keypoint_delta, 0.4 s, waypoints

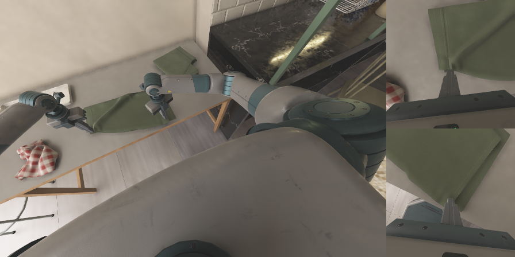R -162 649 381, -2 100 3, 68 0 74, 0. L -561 643 290, -1 100 2, 92 0 39, 0. Base. Head -28 65. Camera 686, 0 91 42, 100 0 0

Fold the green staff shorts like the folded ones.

R491517496499501501499501501 L498503496506499497499499490 B500500500
